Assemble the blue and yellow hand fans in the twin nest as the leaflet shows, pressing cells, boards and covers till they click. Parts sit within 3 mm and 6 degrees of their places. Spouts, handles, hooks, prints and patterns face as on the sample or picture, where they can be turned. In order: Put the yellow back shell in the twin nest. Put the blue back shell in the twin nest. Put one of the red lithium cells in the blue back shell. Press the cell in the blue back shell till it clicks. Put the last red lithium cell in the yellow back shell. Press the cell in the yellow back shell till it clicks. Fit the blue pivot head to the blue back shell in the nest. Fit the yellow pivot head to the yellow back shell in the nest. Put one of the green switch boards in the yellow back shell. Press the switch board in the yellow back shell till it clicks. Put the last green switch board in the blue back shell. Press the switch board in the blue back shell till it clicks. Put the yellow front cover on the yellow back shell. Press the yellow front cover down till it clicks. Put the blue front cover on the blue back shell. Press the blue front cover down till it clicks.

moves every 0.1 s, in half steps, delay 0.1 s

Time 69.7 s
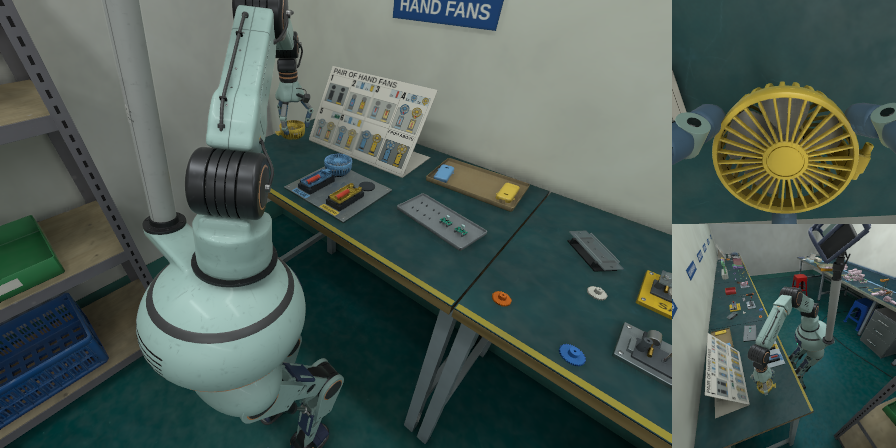C539 R465612531499600502403500477083t500452646i543525647m456525647e465516449

R577492424498490500500
R579492422498488500500
R579492422498488500500
R579494422500488500500
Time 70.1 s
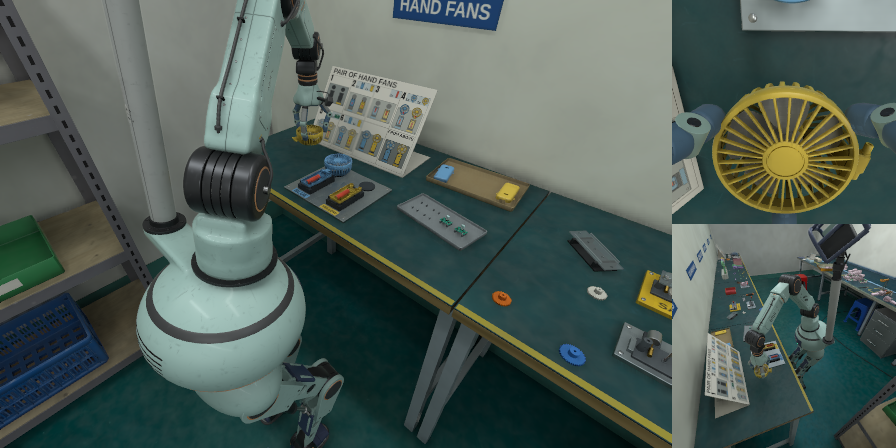C539 R480610517499600501405500470083t500452646i543525647m456525647e471508440

R577494424500488498500
R575494424498488498500
R577494424498488500500
R577496426498490500500
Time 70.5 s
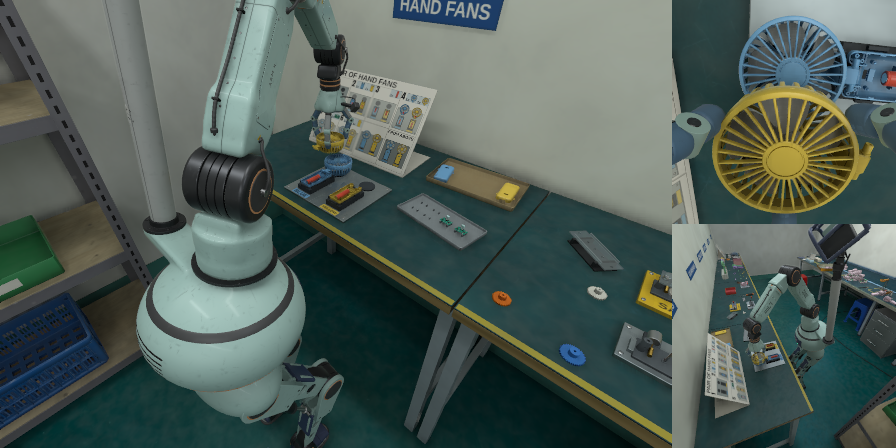C539 R499609498500600501408500460083t500452646i543525647m456525647e478500427

R577500424498490500500
R575510426500490500500
R570524429500490498500
R557540442498492498500
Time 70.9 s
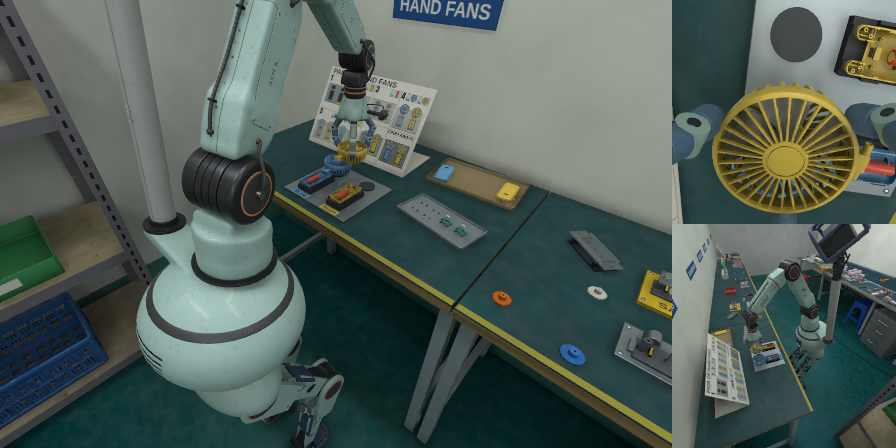C539 R516611481499600501411500453083t500452646i543525647m456525647e482497420

R538550462498492500500
R520544482498494500500
R507530493500494498500
R500514498
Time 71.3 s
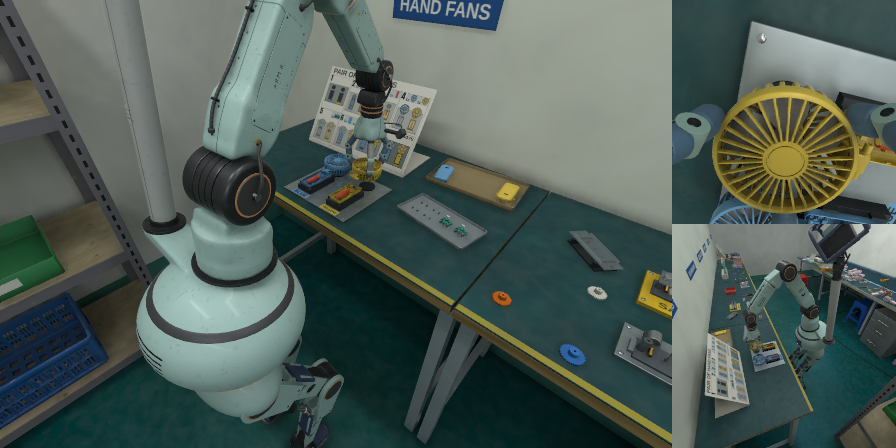C539 R523620474500600500414500449083t500452646i543525647m456525647e487500421

hold
hold
hold
R500510500
R502520500500500498500
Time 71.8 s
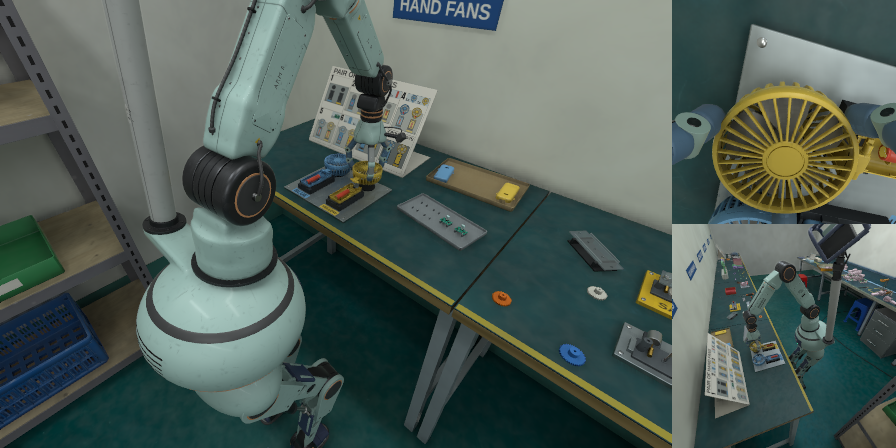C539 R523621474500600501415501448083t500452646i543525647m456525647e487500422

R502524502i486493498m515492498
R500520500
R500512500
hold
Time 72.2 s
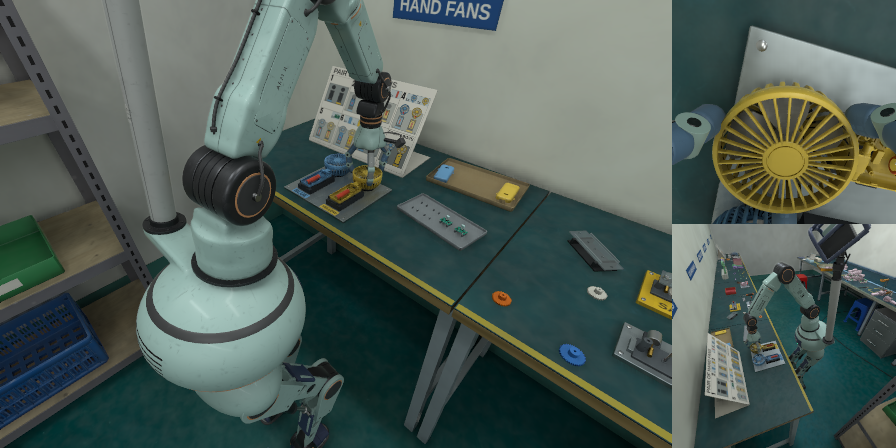C539 R523626474501600501415501448083t500452646i543525647m456526647e488502424

hold
Rt500508499i489495499m511494499
Rt500503500i496498500m504498500
Rt500499500i501500500m499501500
Rt500497500i503501500m497501500
Rt500495500i504502500m496502500
Rt500491500i507504500m494503500
Rt500494500i504503500m496502500
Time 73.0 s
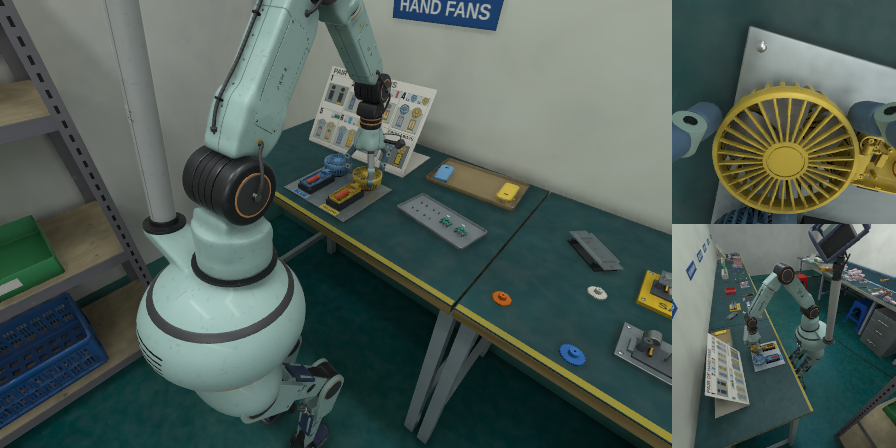C539 R524626474501600501415502448092t500447647i546527647m453528647e488502424

Ri502501500m498501500
hold
R500494500
R500486500
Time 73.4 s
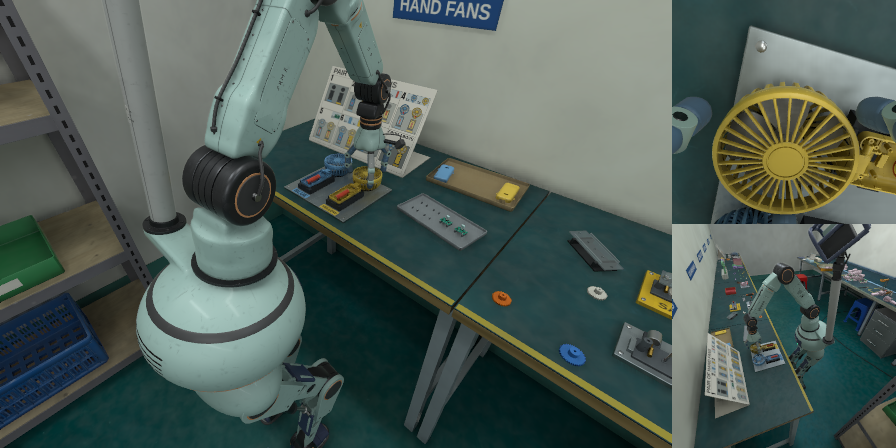C539 R524625474501600501415502448099t500443647i550529647m450529647e488502424

R500478500
R500472500
R500474500
R500482500
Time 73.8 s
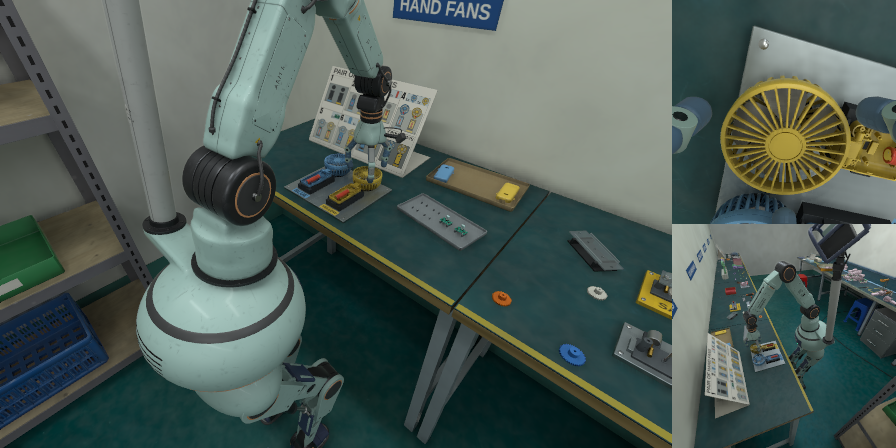C539 R524620474501600501415502448099t500442647i550529647m450529647e486500421

hold
hold
hold
R509500493500514500500t500513500i490494500m510494500
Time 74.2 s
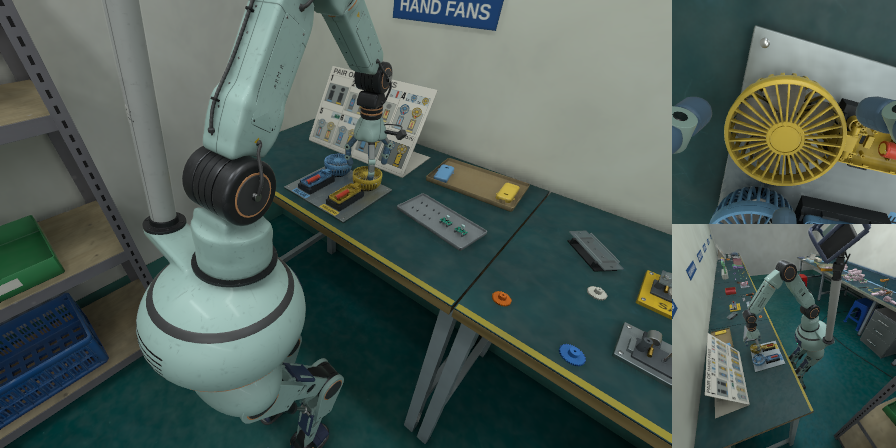C539 R524619474501600501415502448099t500442647i550529647m450529647e486499421

R516500486500530502500
R520500480500540502500i490494500m510494500
R525500479502546502500t500511500i490494500m510494500
R527498479502552500500t500511500i490494500m510494500
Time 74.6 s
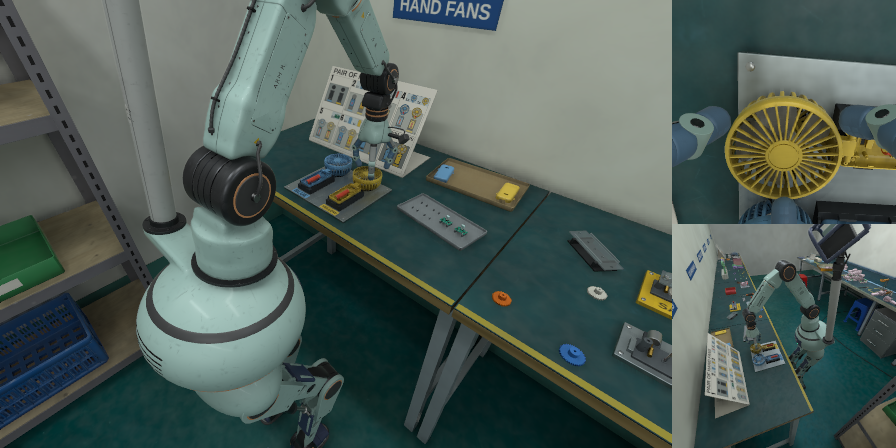C539 R528619470500600501404500473072t500457647i538522647m462522647e488499419

R525500477502556500500t500512500i489494500m511494500
R525500477502562500500t500512500i489494500m511494500
R525500477502566500500t500512500i489494500m511494500
R525500477504570500500t500512500i489494500m511494500
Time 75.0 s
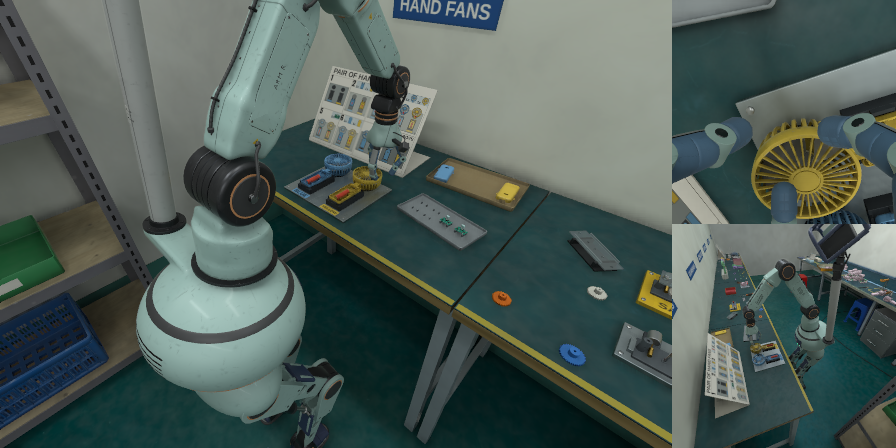C539 R533619465500600503402500519041t500473647i525514647m475515647e490499417

R525500477504574500500t500503499i496497499m504497499
R525500477502576500500t500513495i483490492m517490492
R525500477502578498500t500504499i495497498m505497498
R525500477504584498500t500513495i484491492m516491492
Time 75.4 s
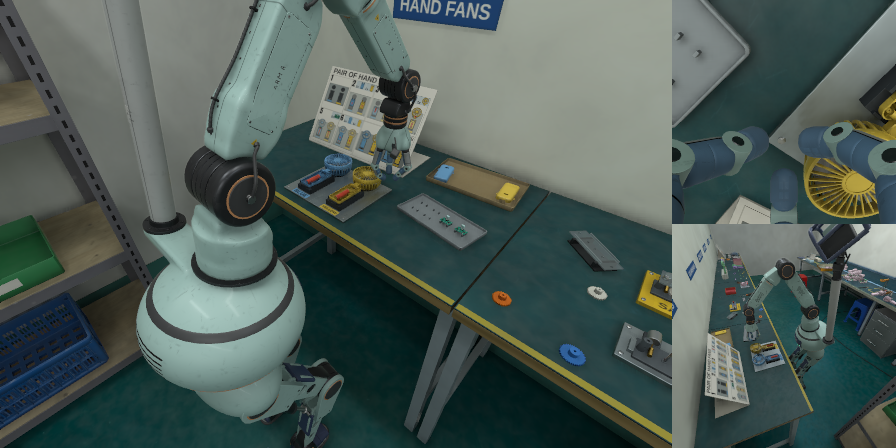C539 R539619460503600505428498570013t500485644i512507643m488507643e491498414

R525500477504586498500t500497503i504502504m496502504
R525500477502586496500t500505498i493496497m507496497
R525500479503588494500t500494503i508505505m492504505
R525500479503592494500
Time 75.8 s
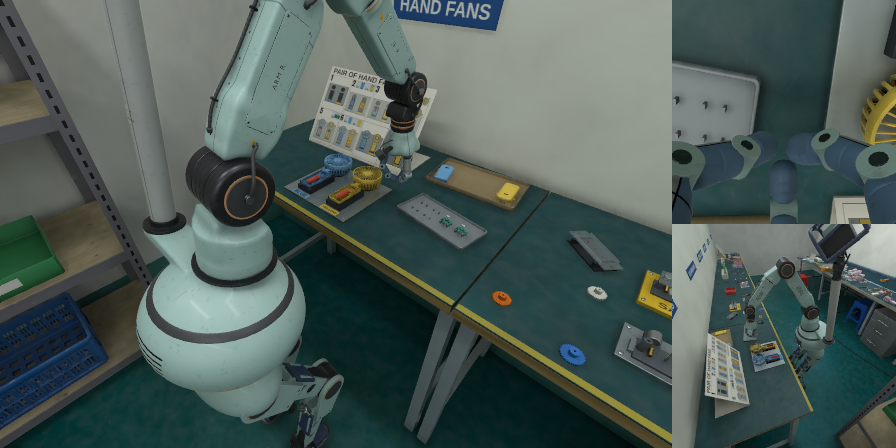C539 R544619455508600505486496599006t500487644i509505643m491505643e491498412

R525500479500594496500
R525500479500594496500m497502501
R525500479501594494500
R525500477499594494500
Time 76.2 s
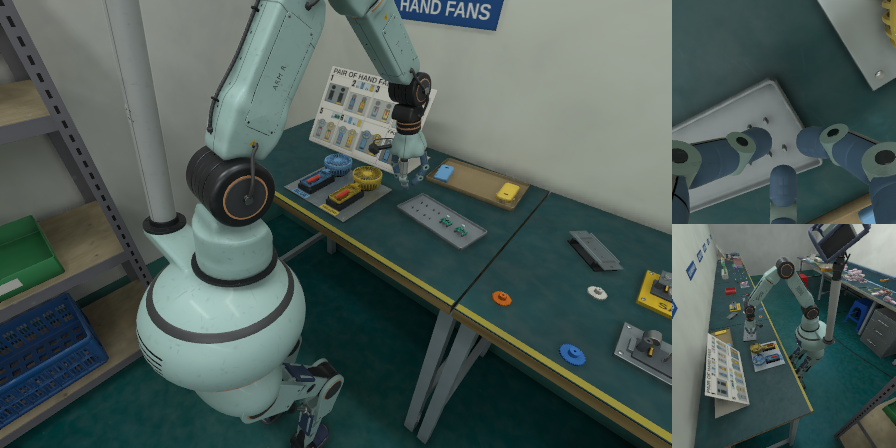C539 R550619450513599499553494585020t500482646i515509647m484509646e493498412

R525500477497592494500
R527500479497592494500
R526500481497592494500
R527500479496590496500
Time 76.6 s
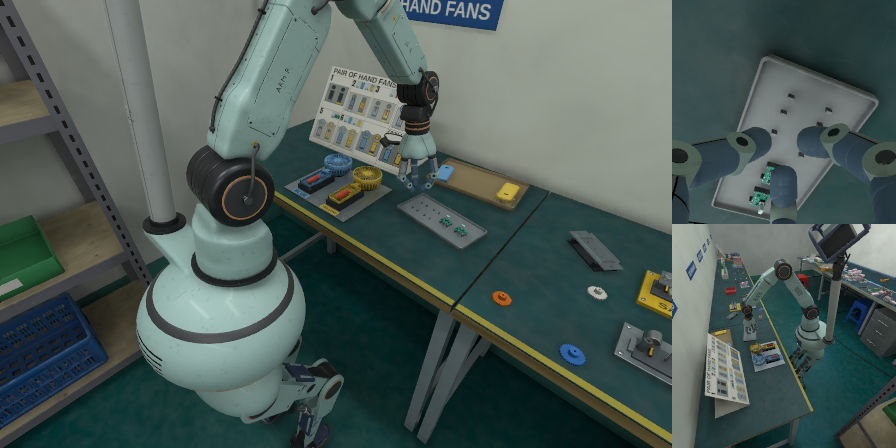C539 R555619445512599488595493531020t500482646i516509647m484509646e496501414

R527500479496588496500
R527502477496584498500
R527504477496582498500
R527504477496578498500
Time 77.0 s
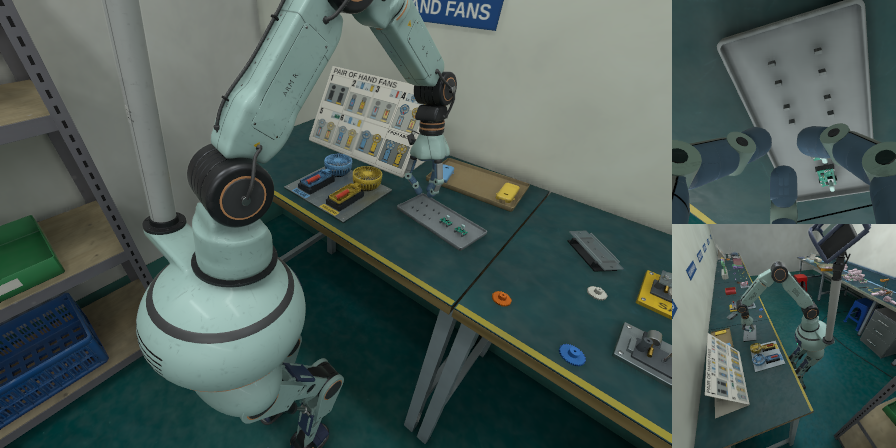C539 R561619440503598481595491469020t500482646i516509647m484509646e503505415

R527504479496576500500
R527504479496572500500
R527506477496570500500
R525506477496562500500
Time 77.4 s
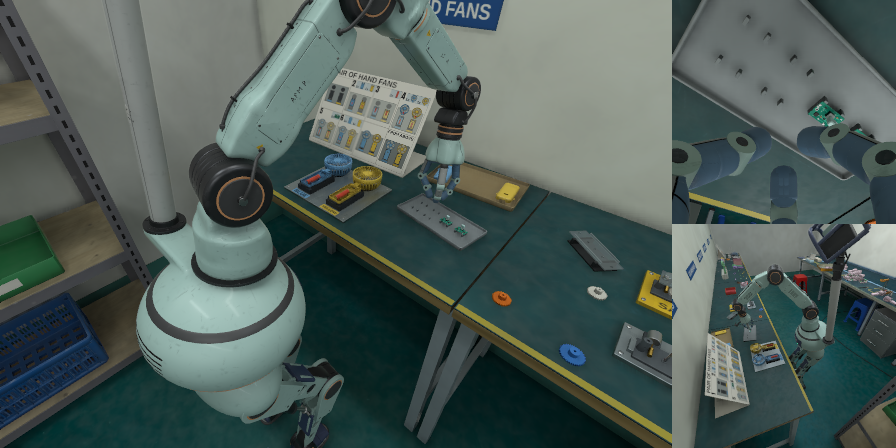C539 R567620435491598480564490424020t500482646i516509647m484509646e510510414

R525508477496558502500
R525512479498554502500
R525516479498548500500
R518518484498540500500
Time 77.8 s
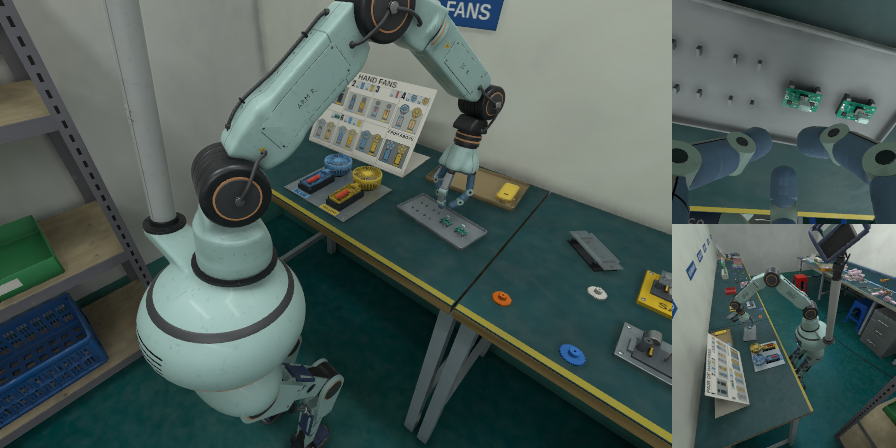C539 R572623431483597483528489405020t500482646i516509647m484509646e516515412

R509518491498534502500
R504512496498522502500
R500504500500506500500
R500500500
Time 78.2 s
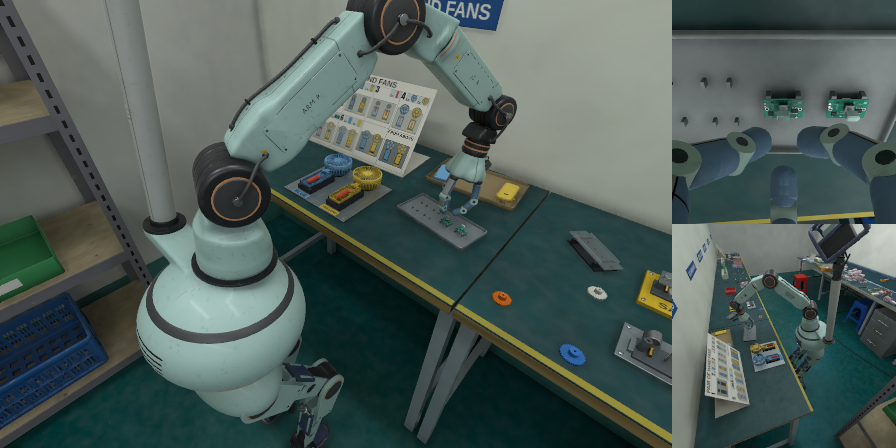C539 R573625429479597486512488401020t500482646i516509647m484509646e519518411

hold
R500500500500500500500
hold
R500506500
R500518502
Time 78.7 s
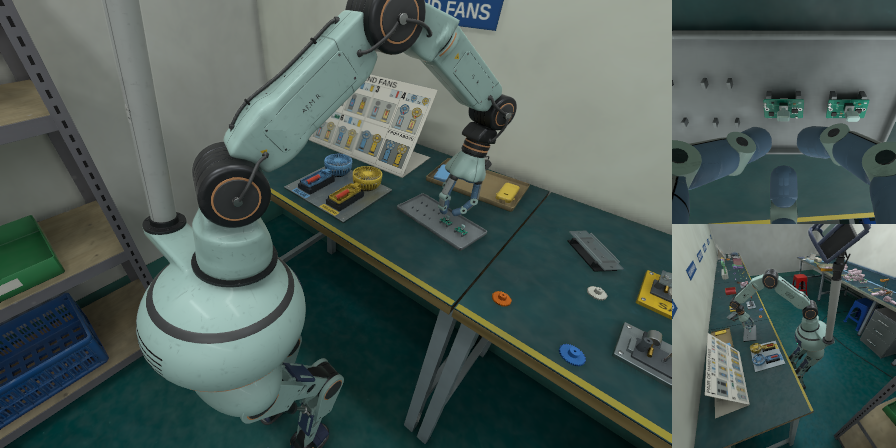C539 R573626429479597486512488401020t500482646i516509647m484509646e519518411

R500526502
R500528500
R500520500
R500510500
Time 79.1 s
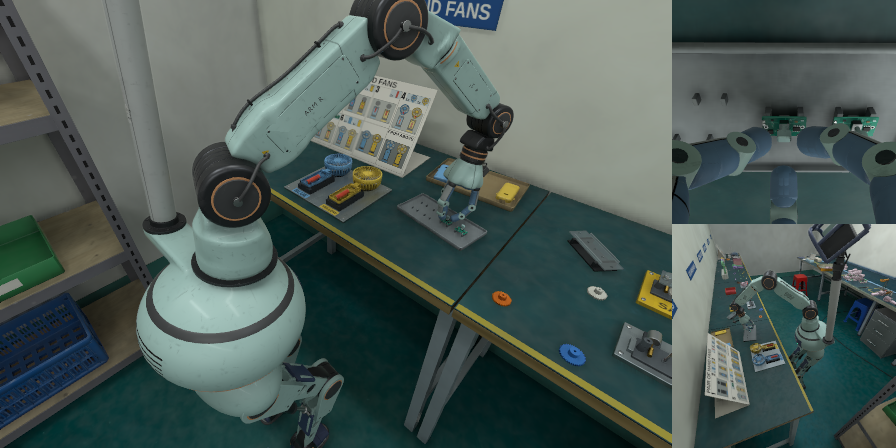C539 R573631430479597486512488402020t500482646i516509647m484509646e521521412

hold
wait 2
Rt500504500i496497500m504498500
hold
Rt500504500i495497500m504498500
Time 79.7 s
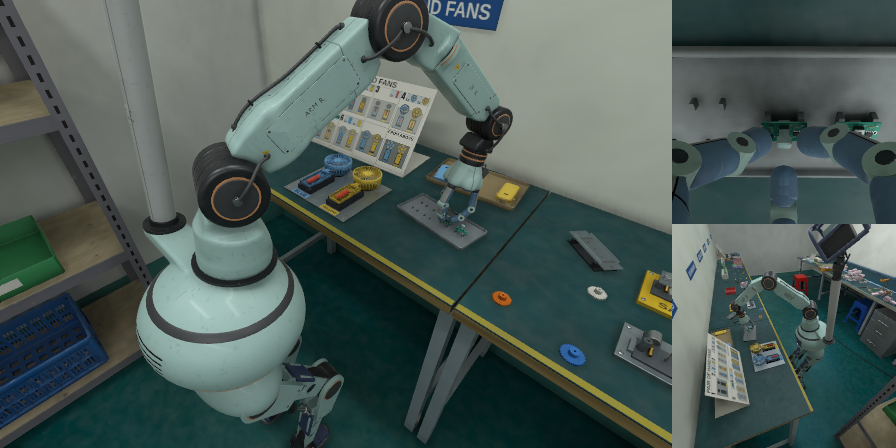C539 R573631430479597486512488401017t500484646i514508647m486508647e521521412

Rt500504500i496498500m504498500
Rt500503499i495497498m504498498
Rt500504498i494496496m506497497
R500494500
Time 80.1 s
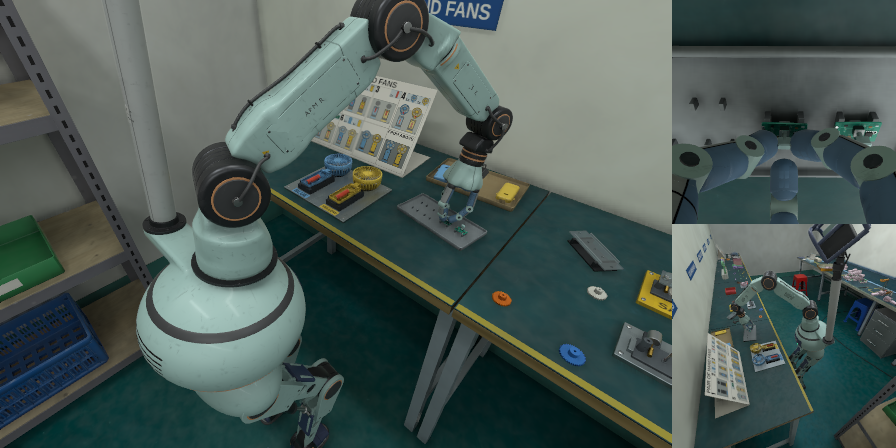C539 R573631430479597486512488401008t500487646i510507647m490506646e521521412

R500486500t500505498i494495497m504497498
R489476507500498498500i496495498
R470468517500496500500t500505498i496494498
R445466528500496500500i496494497m501500500
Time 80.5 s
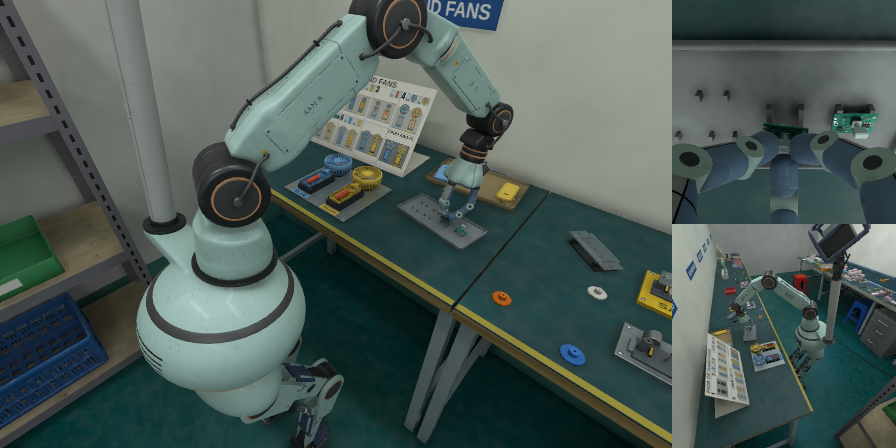C539 R571628431480597486513488402004t500488646i509507647m495503643e518517412

R424470536500496500500
R413478543500494500500
R410484546500494502500
R408486546500494502500
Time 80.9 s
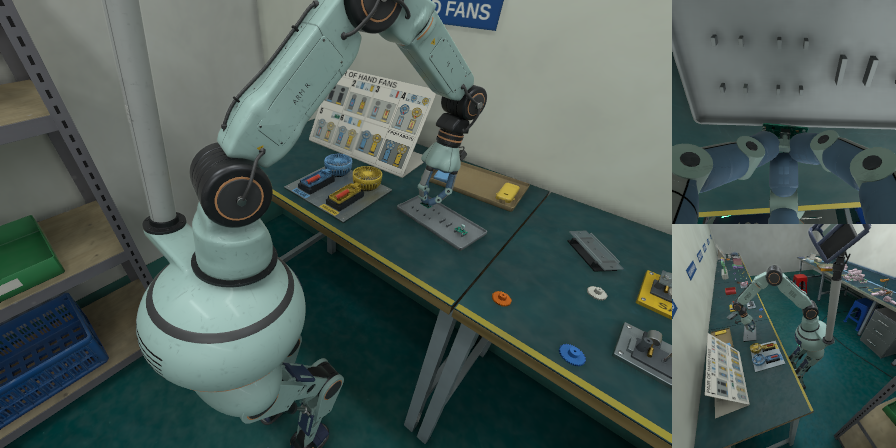C539 R555622439481597485517488402004t500488646i509507647m495503644e506508415

R408488546500494502500
R409488544500494502500
R408490546500494502500i496493497
R411492544500494500500
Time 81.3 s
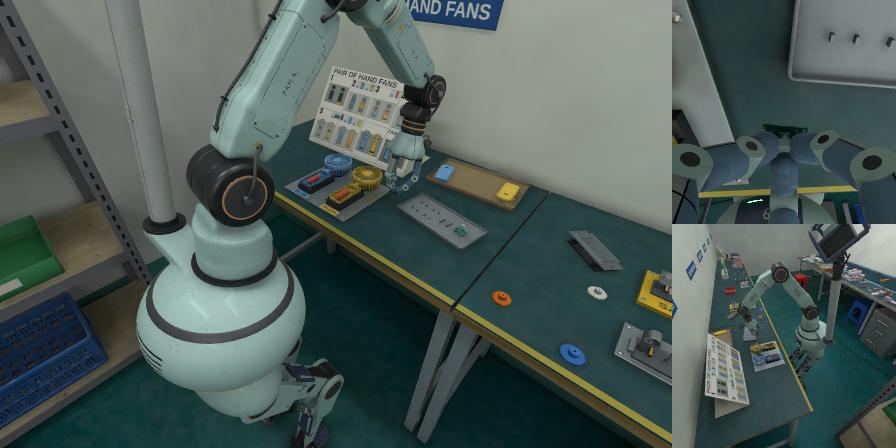C539 R535619449481597483522488403004t500488646i509507647m495503644e495502417

R408496546500492500500
R415502543500494502500
R428512536500494502500
R449518524
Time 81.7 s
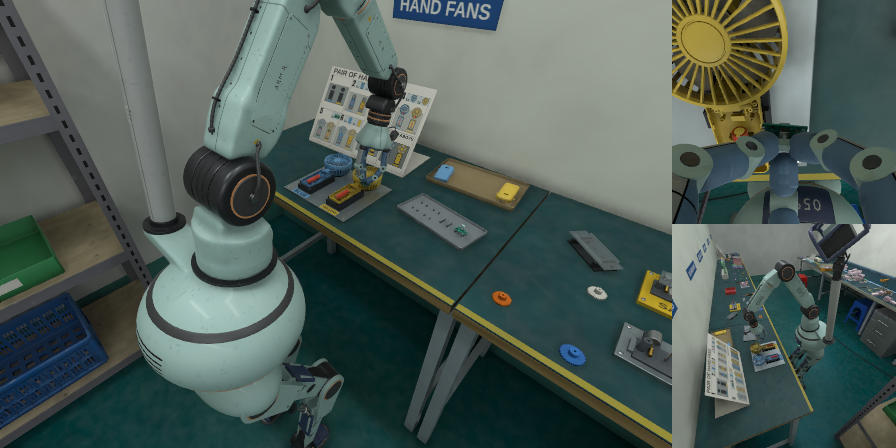C539 R516619458482597482527487404004t500488646i509507647m495503644e488500420

R472520513502496502500
R489516505
hold
hold
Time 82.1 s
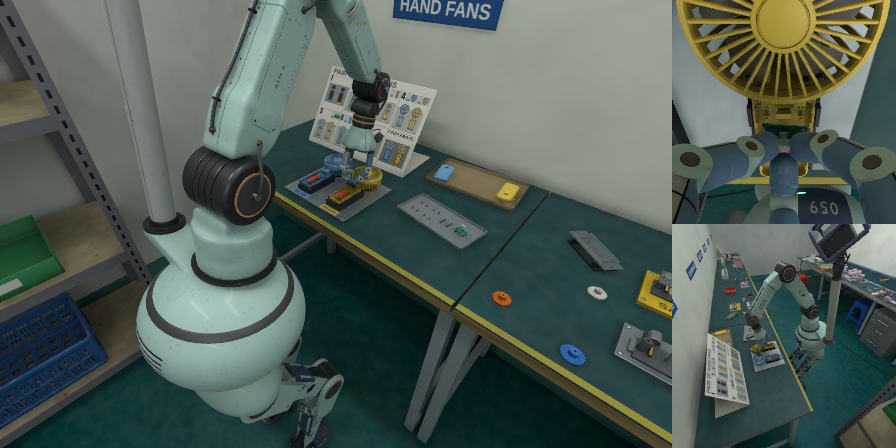C539 R510623460482597482529488405004t500488646i509507647m495503644e487501422

hold
R500508498504492498500
R498516496506484499500i497493497
R498518498504488498500
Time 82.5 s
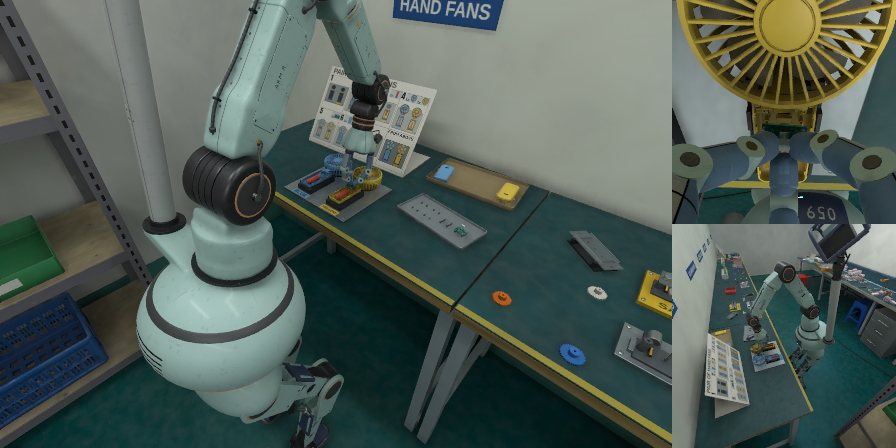C539 R510624460483597483535490407004t500488646i510506647m495503644e487501422

R498516498
R500508500
R500502500
hold
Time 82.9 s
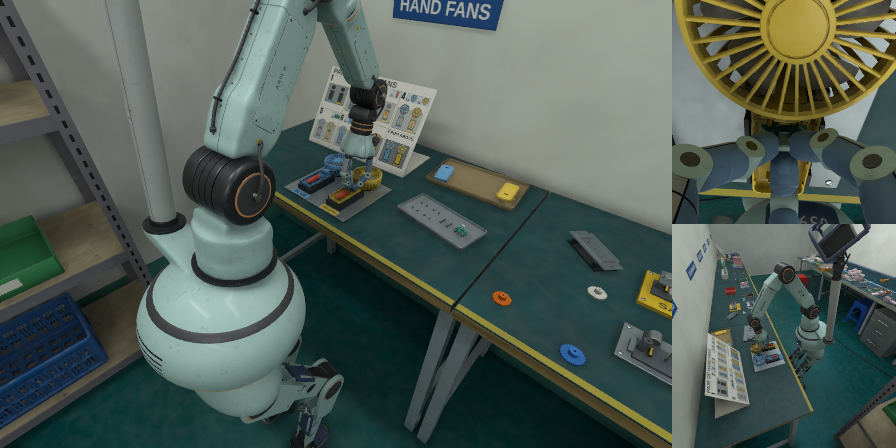C539 R510626460484597484536490407004t500488646i510506647m495503644e488501423

hold
R500500500
R500500500500502500500
R500500500500504500500
R500502500500506500500
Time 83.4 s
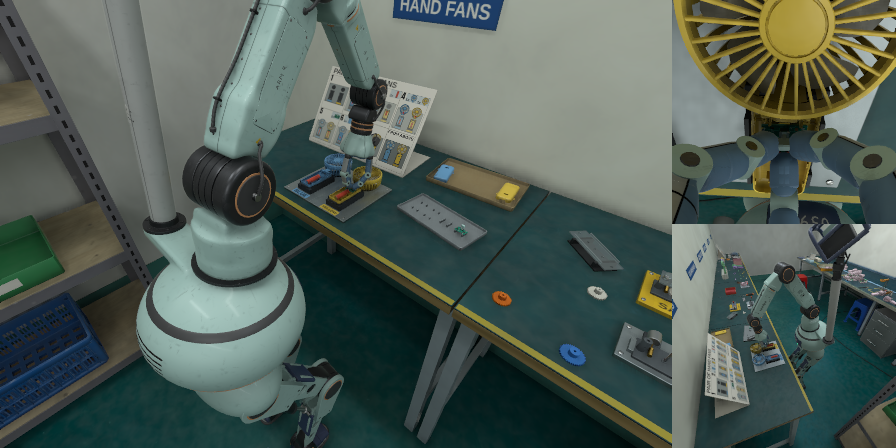C539 R510626460484597484535490407004t500488646i510506647m495503644e488501423

hold
hold
R500500500500502500500
R500500498500506500500
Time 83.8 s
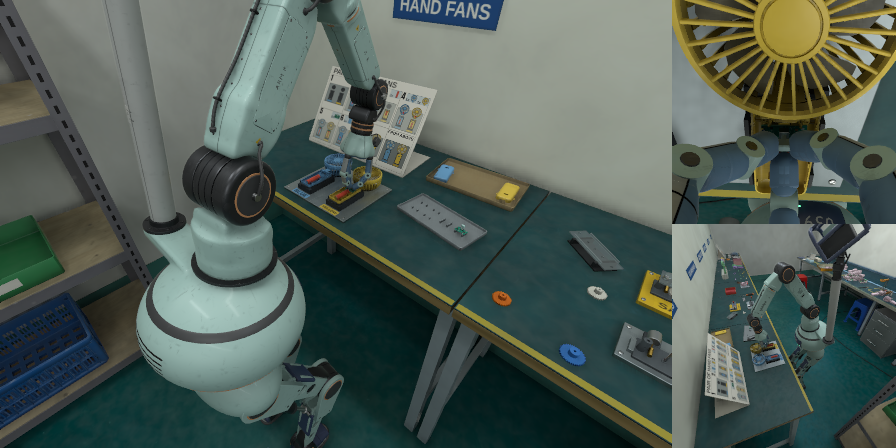C539 R510626460484597484533490406004t500488646i510506647m495503644e488501423

R500500498500508500500
R500502500500506500500
R500502500500504500500
hold
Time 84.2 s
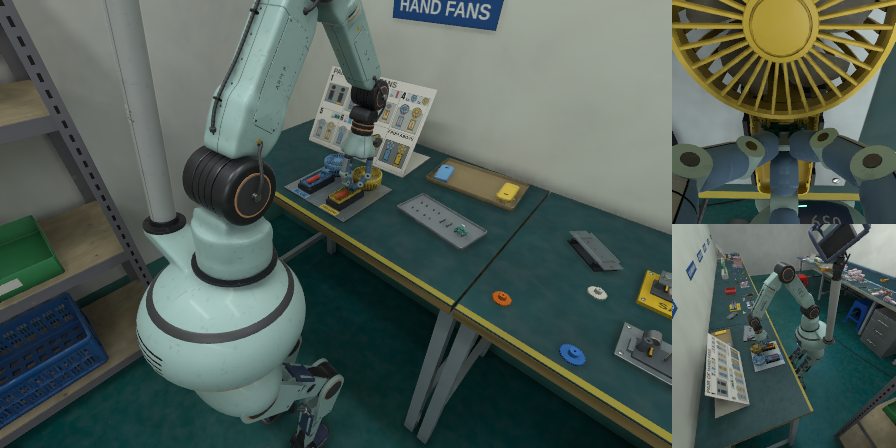C539 R510626460483597485528490405004t500488646i510506647m495503644e488501422

hold
Rt500503499i498497499
Rt500499500i499500500
Rt500498500i502501500m498501500
Rt500496500i504502500m496502500
Rt500495500i506503500m493504501
Rt500495500m492504502
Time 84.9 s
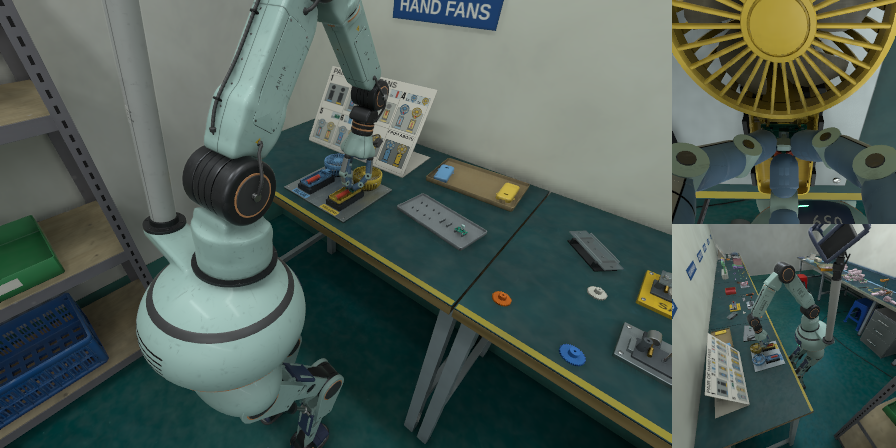C539 R510627460483597485528490405010t500485646i513508647m493504643e488501422

Rt500498500i502501500m493504502
Rm496503502
R500494500m497502501
R500484500
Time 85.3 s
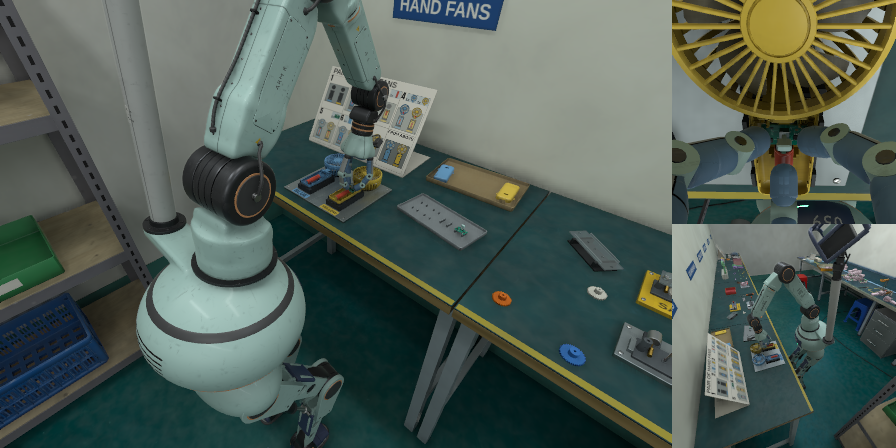C539 R510626460483597485528490405020t500481646i516509647m485509646e488501422

R500478500m499500501
R500474500
R500480500
R500490500
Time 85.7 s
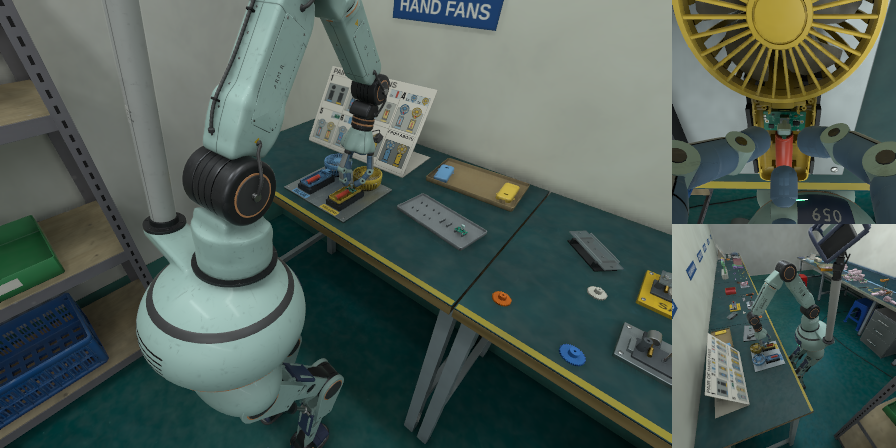C539 R510622460483597485528491405021t500481647i516509647m484509647e486499420

hold
hold
hold
R502502502504500496500t500505500i495497500m505497500
R502502504509500491500
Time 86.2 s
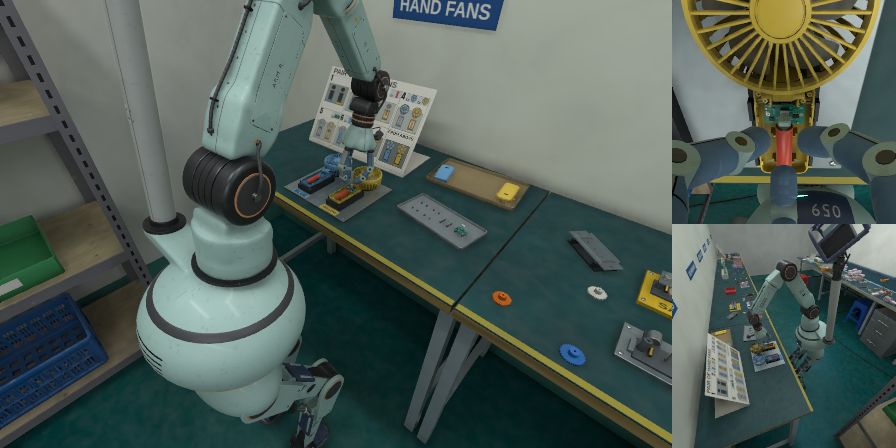C539 R510621460483597485528490405021t500481647i516509647m484509647e486499420

R502502502514500485500t500505500i495497500m505497500
R502504500516500484500t500505500i495497500m505497500
R502506500514500483500t500505500i495497500m505497500
R500508502512500485500t500505500i495497499m506497499
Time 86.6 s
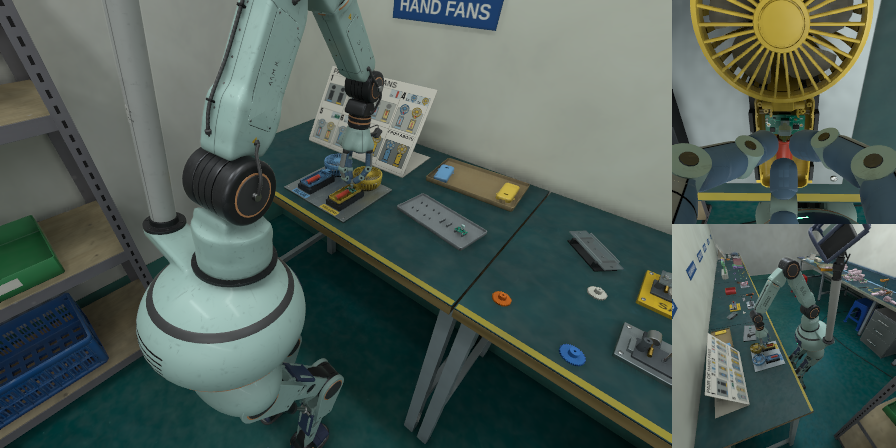C539 R511622461493600495527497404006t500489647i510506647m490505647e482495415

R500510500509500491500t500505500i495497499m505497499
R500514500505500494500t500505500
R500518500502500498500t500504498i494497497m506497497
R500520500t500505497i493496496m507496496
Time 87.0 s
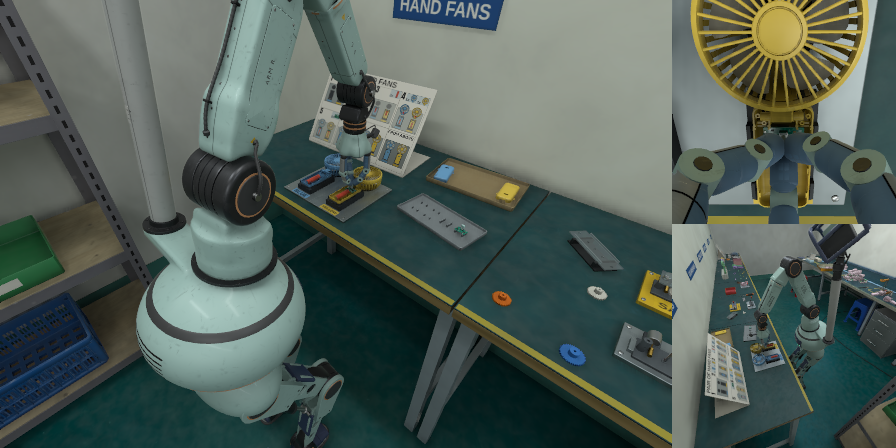C539 R511624461500600501527501404000t500493647i507504647m493504648e482495415

R498524498t500507496i490493495m511494494
R498526498t500506497i491494496
R496526498m510494495
hold
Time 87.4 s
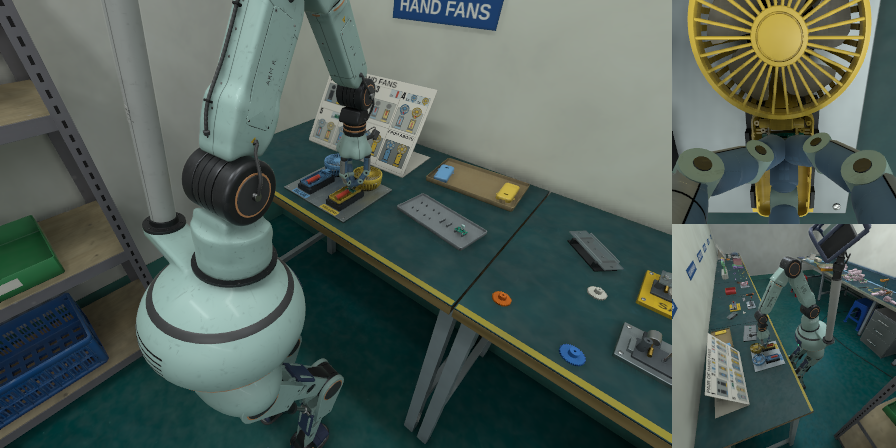C539 R512625461500600502527502404000t500493646i506504646m494504647e482495416

hold
R496518498t500505498i493495496m508495495
R496508498t500500499i499498498m503499497
R496490498t500494500i505502500m496503499
R498472500t500492500i507504500m494504499
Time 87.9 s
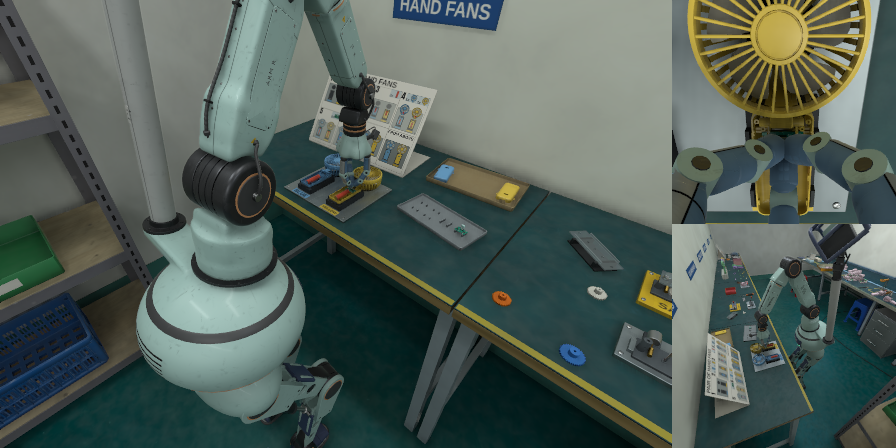C539 R511624461500600501527501404002t500491646i507504646m493504647e481495415

R500468500
R500476500
hold
R500496500
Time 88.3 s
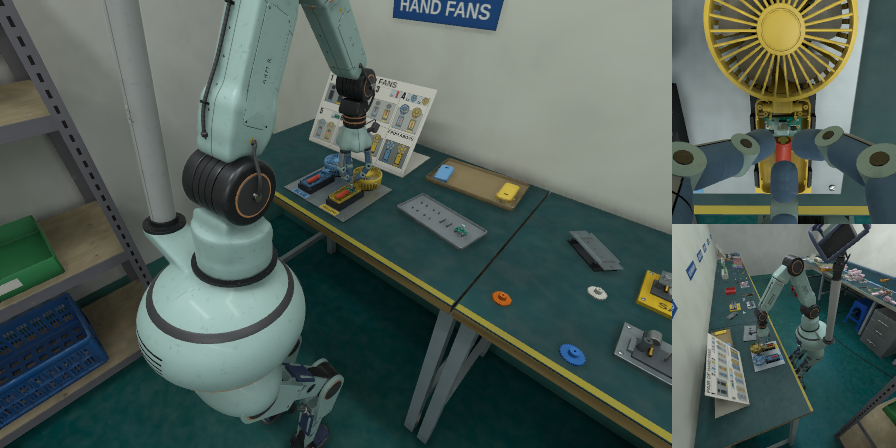C539 R511619461500600501527501404014t500485646i513508646m488507646e479493412

hold
hold
R509502495t500497500i503501500m497502500
R521502488498502502500
R541504476496504504500i502501500
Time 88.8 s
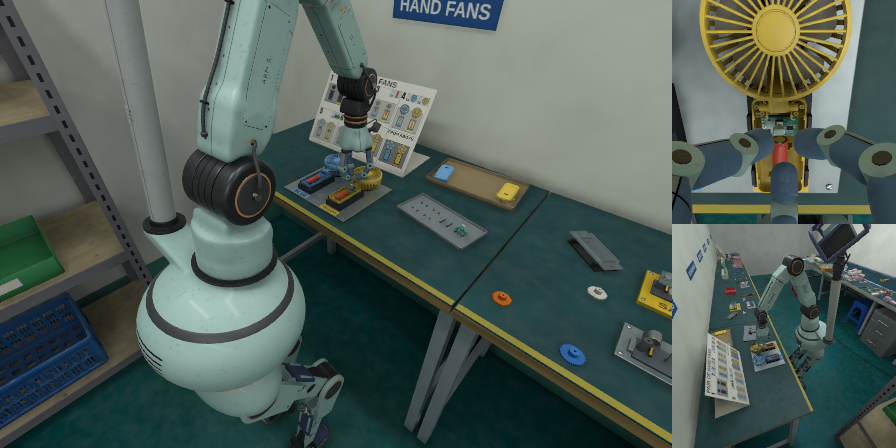C539 R513619460499600501527501404018t500483646i515508646m486509646e480493412

R560506464495504506500
R578508454493506505500
R588508449493506505500
R593508446493506505500
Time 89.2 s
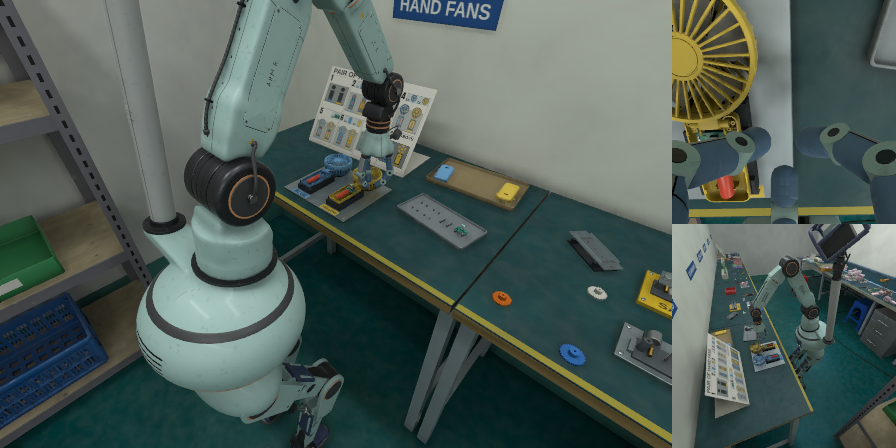C539 R529621450495600497523498403020t500482646i516509646m485509646e488496412

R593510446493506507500
R591510446493506507500
R593510444493506507500
R593510446493506505500
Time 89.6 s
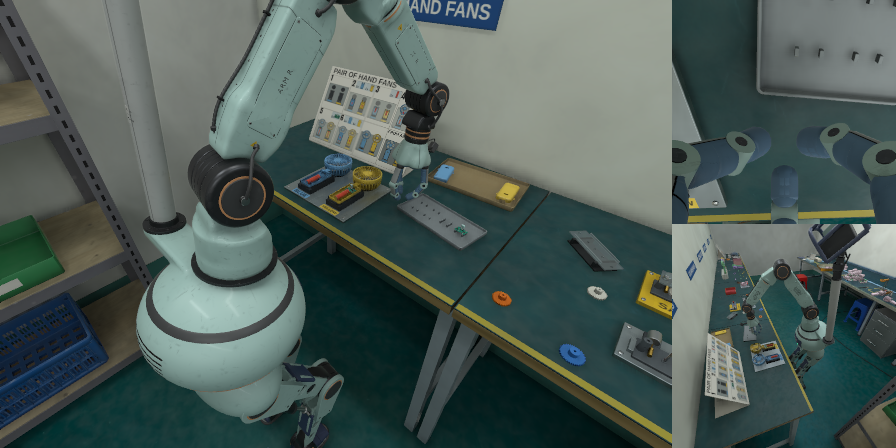C539 R549622438488599492519495402020t500482646i516509646m485509646e501503411

R595510444493506505500
R593510446493504505500
R591510446493504505500
R580508453493504505500
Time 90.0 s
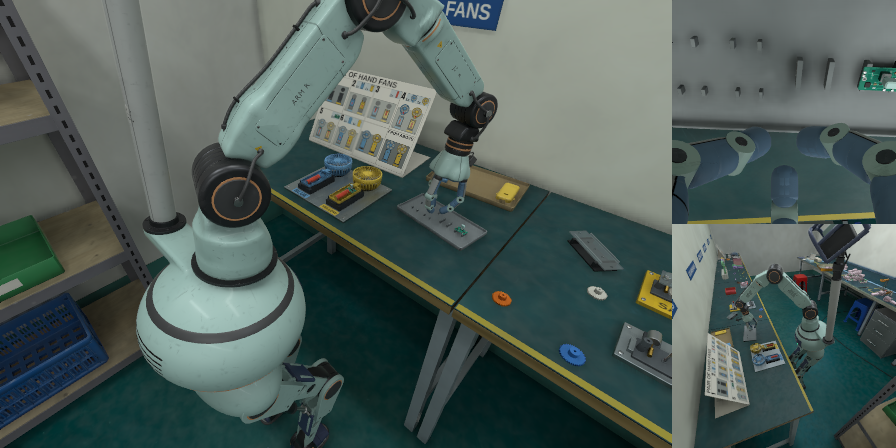C539 R569624426483598489515491402020t500482646i516509646m485509646e515512409

R565506461494504503500
R547504473496504504500
R528504485498504502500
R513502491
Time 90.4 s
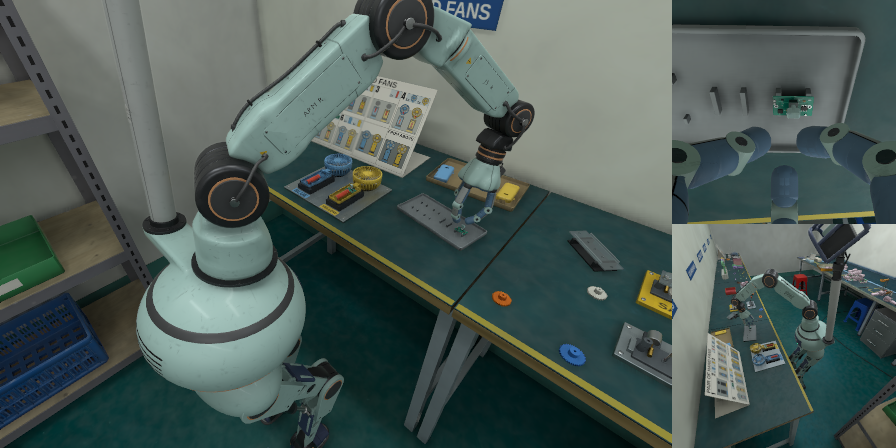C539 R580625420479597486513489401020t500482646i516509646m485509646e523520407

hold
hold
hold
R500512502
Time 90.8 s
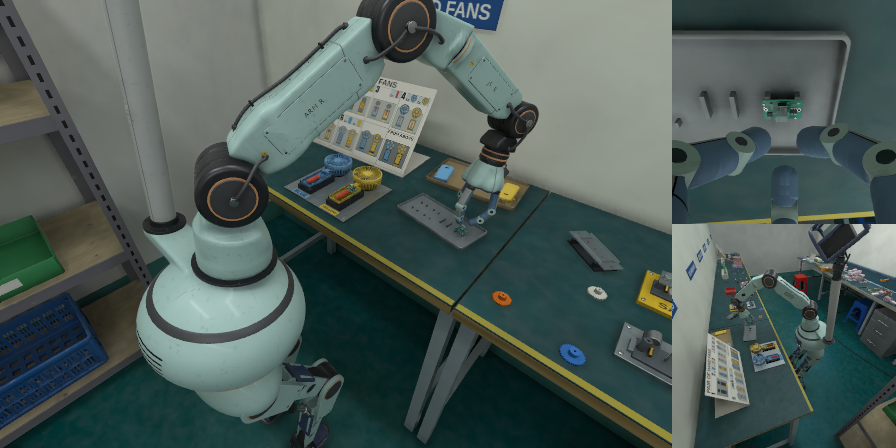C539 R580625419480597486512488401020t500482646i516509646m485509646e523520407

R502522504
R502528504
R500524502
R498516500
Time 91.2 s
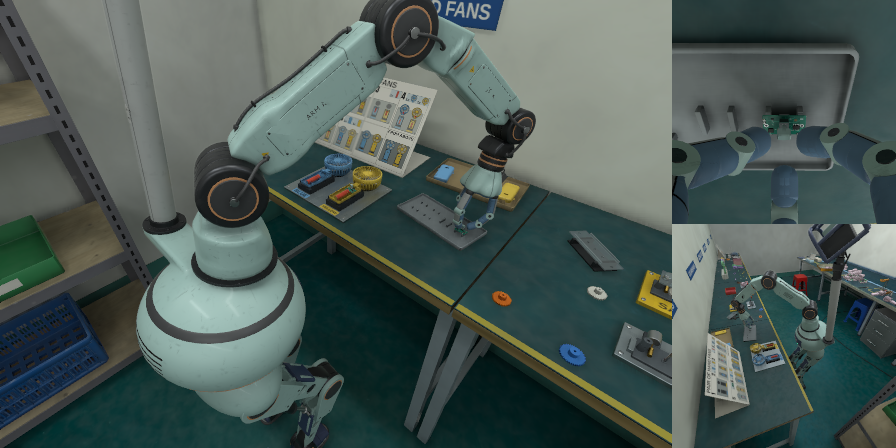C539 R580630420480597486512488401020t500482646i516509646m485509646e525523408

hold
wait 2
Rt500504500i496498500m504498500
hold
Rt500504500i496498500m504497500
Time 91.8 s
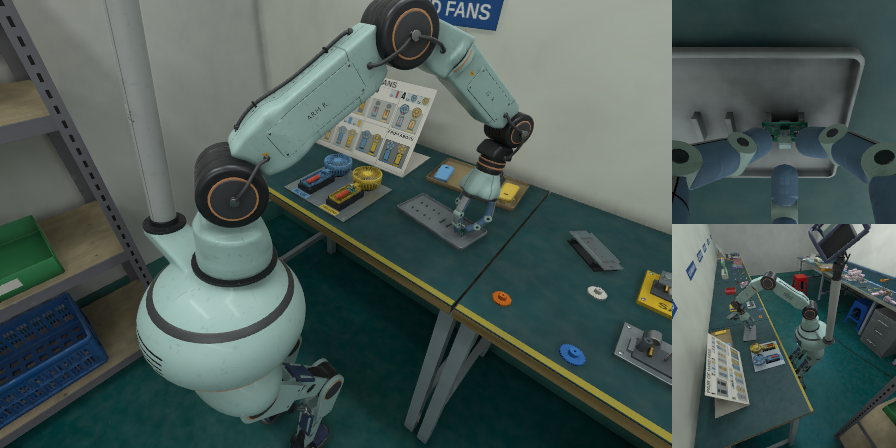C539 R580631420480597486512488401015t500485646i513508647m487508646e525523408

Rt500504500i496498500m504497500
Rt500502499i497498498m503498498
Rt500504498i494496497m505497497
R500494500
